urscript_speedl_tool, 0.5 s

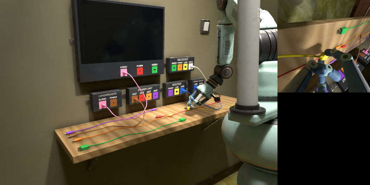R 279 325 1078, -65 76 -4, -76 -65 -4, 23, tips 0 28 102, 16 1 146, -14 -1 144. Base. Camera 1171, 0 22 98, 100 1 0

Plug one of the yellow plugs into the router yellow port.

speedl(in_tool([-0.085, 0.055, -0.013, -0.01, -0.44, 0.53]), a=5)
rq_move(240)
set_thumb([0.000, 0.000, 0.000])
set_index([0.000, 0.000, 0.000])
set_middle([0.000, 0.000, 0.000])
set_base([0.000, 0.000, 0.000])
